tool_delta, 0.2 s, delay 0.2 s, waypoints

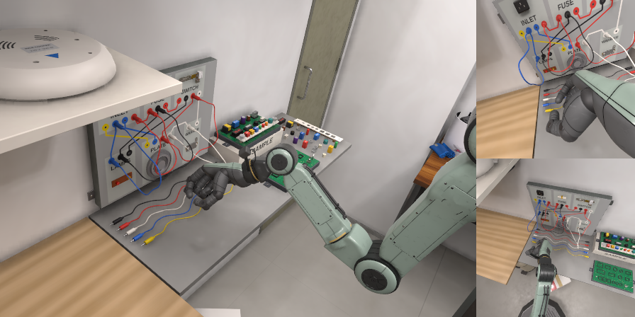R -38 637 723, -58 63 -51, -54 18 83, 9, tips 22 36 129, 23 76 130, 8 52 90, -13 48 80. Base. Camera 790, 7 55 83, 99 -13 0

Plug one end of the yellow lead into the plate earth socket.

R458515592508459463499t500500500i500500500m500499499r500500500
